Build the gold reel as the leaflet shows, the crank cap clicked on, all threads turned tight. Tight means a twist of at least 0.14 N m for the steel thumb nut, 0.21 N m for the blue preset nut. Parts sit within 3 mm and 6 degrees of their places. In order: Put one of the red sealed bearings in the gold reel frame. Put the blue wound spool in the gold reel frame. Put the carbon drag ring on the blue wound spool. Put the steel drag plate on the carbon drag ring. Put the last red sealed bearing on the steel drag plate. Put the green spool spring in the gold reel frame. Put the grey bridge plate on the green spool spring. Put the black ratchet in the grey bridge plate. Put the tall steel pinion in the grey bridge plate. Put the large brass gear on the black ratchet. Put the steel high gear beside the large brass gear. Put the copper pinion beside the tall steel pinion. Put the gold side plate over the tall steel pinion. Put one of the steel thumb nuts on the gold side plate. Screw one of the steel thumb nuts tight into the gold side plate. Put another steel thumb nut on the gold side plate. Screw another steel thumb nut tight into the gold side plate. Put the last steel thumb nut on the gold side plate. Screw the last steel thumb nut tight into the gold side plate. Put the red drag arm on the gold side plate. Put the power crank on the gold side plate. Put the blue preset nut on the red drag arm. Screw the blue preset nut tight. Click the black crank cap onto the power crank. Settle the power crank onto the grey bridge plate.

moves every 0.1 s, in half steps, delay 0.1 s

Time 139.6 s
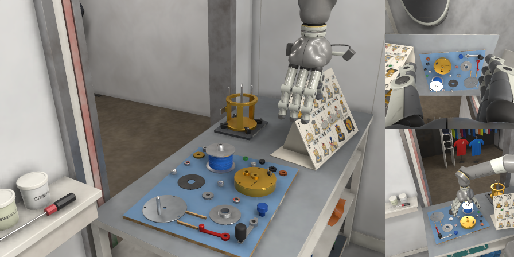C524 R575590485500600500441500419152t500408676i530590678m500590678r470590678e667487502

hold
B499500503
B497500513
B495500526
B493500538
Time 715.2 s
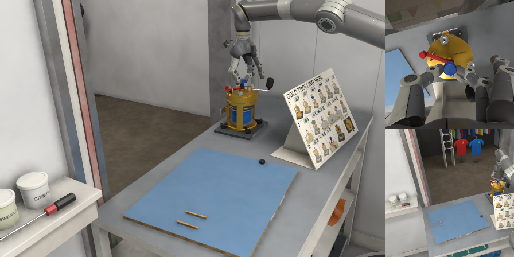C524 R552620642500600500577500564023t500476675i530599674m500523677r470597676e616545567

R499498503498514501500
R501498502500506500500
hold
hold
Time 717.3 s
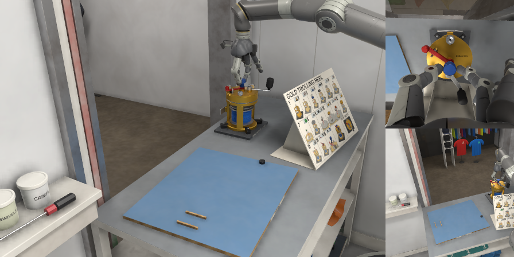C524 R552620642500600500557500582029t500473676i530624658m500525678r470623658e617545569

Rt500501500m500498500
Rt500511496i500496504m500482493r500498502
Rt500522491i500493506m500466484r500494505
Rt500530486i500493506m500456475r500492506
Ri500492506r500492506
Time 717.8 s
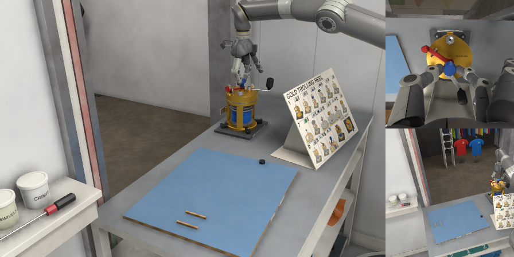C524 R552620642500600500557500582024t500475675i530620661m500522677r470620661e617545569

R500498500500506500500t500529487i500492506m500457476r500492506
R500498500500512500500i500492506r500492505
R500498500500516500500i500492505r500492505
R500498500500520500500i500492505r500492505
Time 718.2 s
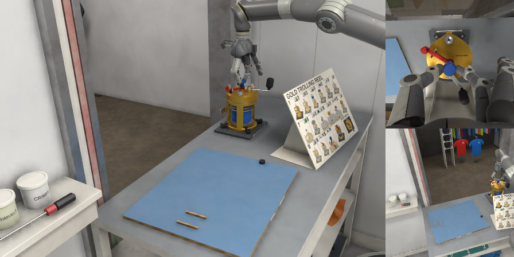C524 R552620642500600500562500578023t500475675i530611668m500522677r470610668e617546569

R500498500500522500500i500493504r500492505e494506494
R502498499500522500500i500492504r500492505
R502498499500522500500r500492504
R500498500500524500500i500494503
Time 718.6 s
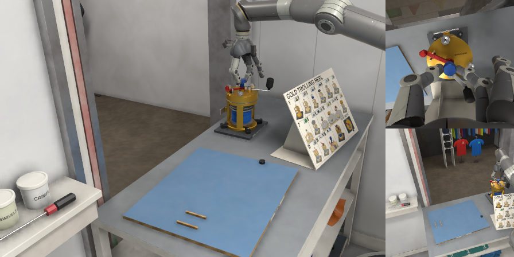C524 R552620642500600500573500569023t500475675i530601673m500522677r470601674e616546568

R498498501500524500500i500494503
R499498503500522500500r500497501
hold
hold
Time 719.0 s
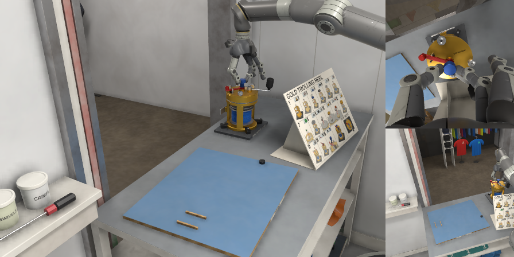C524 R552620642501600500582499557023t500475675i530595676m500522677r470595676e616547567

Rt500522491m500466484
Rt500508498m500488496r500501500
R500498500500496500500t500499500i500501500m500501500
R500498500498484501500t500498500m500502500
R501500502498460501500t500497500m500502500
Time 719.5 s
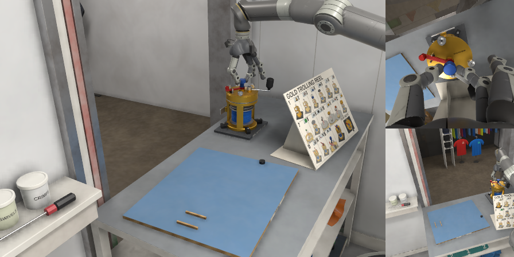C524 R552620642501600500580499560027t500474675i530595676m500524678r470596676e616547567

R501500502500440500500t500497500i500499500m500502500
R500500500500456500500
hold
R500500500500498500500t500499500i500514493m500502500r500513493
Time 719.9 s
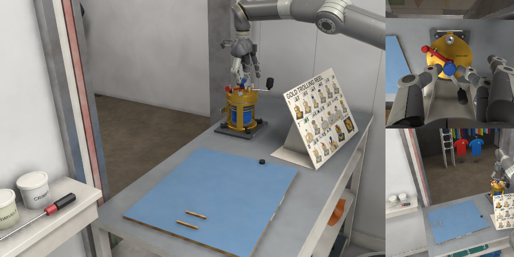C524 R552620642500600500557500582032t500471675i530595677m500526678r470596676e617546569

Rt500499500i500519489m500502500r500517491
Rt500503500i500527482m500496500r500526482
Rt500504500
hold
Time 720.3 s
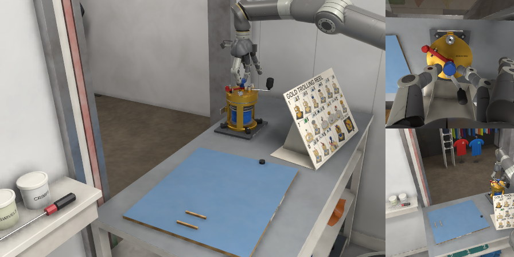C524 R552620642500600500557500582031t500471675i530619662m500526678r470617663e617546569

Rt500504500m500499500
Rt500505499i500501499m500491497r500501500
Rt500516494i500498501m500474489r500495505
Rt500526489i500495504m500459479r500493506
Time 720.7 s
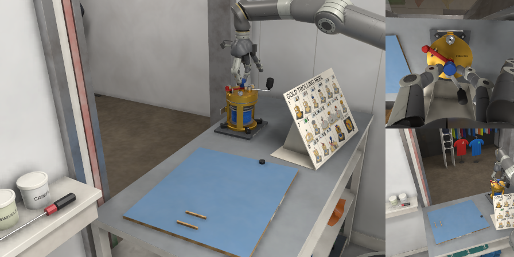C524 R552620642500600500557500582026t500474676i530622659m500524678r470624657e617546569

Rt500528487i500493506m500457477r500493506
Rt500529487i500494504m500457477r500492506
R500498500500506500500i500495503r500492506
R500498500500512500500i500495503r500492506
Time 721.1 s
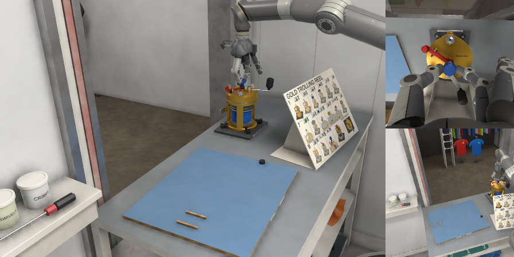C524 R552620642500600500558500582023t500475675i530612668m500522677r470615665e617546569

R500498500501516502500i500492505r500492505
R500498500501520502500i500492505m500457477r500494504
R500498500500522500500
R500498500500522500500i500496502r500496502
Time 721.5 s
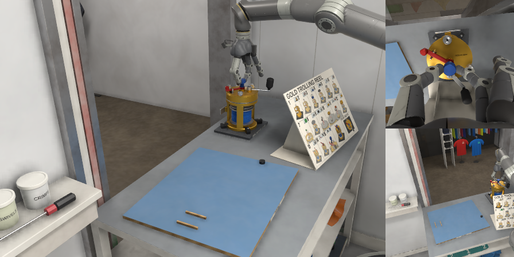C524 R552620642500600500567500574023t500475675i530604673m500522677r470606671e617546568

R500498500500522500500
R502498499500524500500i500497501
R503498498498524501500i500497501r500497502
R502498496498522501500i500496501r500496502
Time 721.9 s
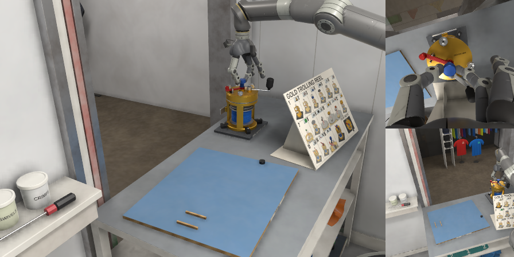C524 R551620643500600501578500563023t500475675i530599674m500522677r470602673e616546568

R502498496499514498500i500496502r500497501
hold
Rr500498501
Rr500496501
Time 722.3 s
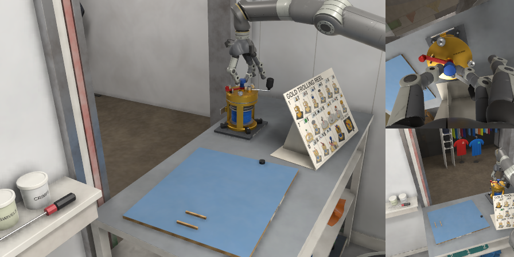C524 R551620643500600500582499557023t500475675i530595676m500522677r470598675e616547568

R502498499498504501500
R502498499500512500500
R502498499500520500500
R502498499500524500500
R502498499500524500500
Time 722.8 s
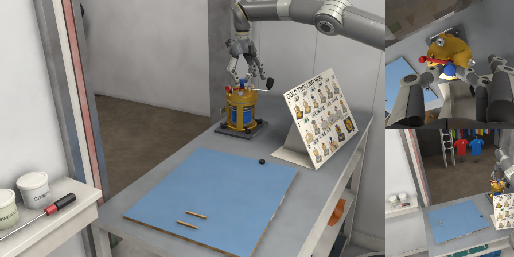C524 R552620643500600500586500551023t500475675i530595676m500522677r470594676e616547568

R500498500500516500500
hold
hold
hold
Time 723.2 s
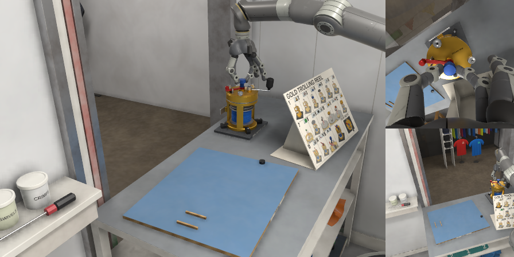C524 R552620643500600500591499542023t500475675i530595676m500522677r470594676e616547567

hold
R502498499
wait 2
Rt500515495m500477491
R502498499498500501500t500499500m500499500
R502498499498496501500t500499500m500501500
R502498499500486500500t500498500m500502500
R500500500500454500500t500497500m500503500
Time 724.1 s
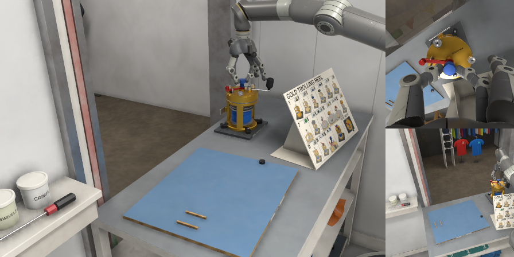C524 R552620643500600500590500544027t500473675i530595676m500524678r470594676e616547568

R500500500500422500500i500502499m500503500r500502499
R500498500500408500500
R500498500500412500500i500512494m500502500r500512494
R500500500500446500500t500499500i500517490r500519489
